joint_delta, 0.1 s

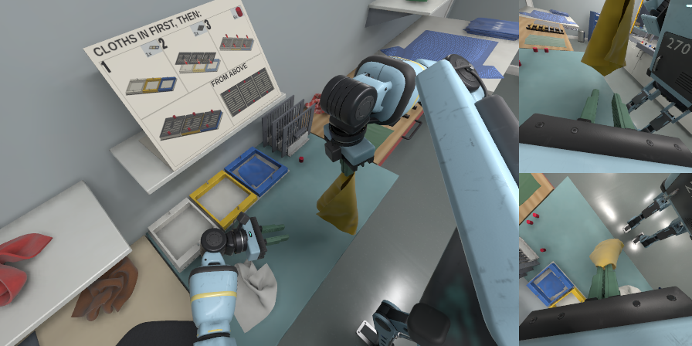R joints 144 16 -87 89 122 -113 -167, 411 -67 380, -10 -19 -98, -91 42 1, 2. L joints 92 36 -74 76 144 -81 -88, 490 88 168, -46 -83 -31, -88 48 1, 25. Torso joints 432. Base. Camera 279 320 821, 50 -42 -76, -72 -69 -9

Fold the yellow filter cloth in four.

R500500500500500500499498 B500500500
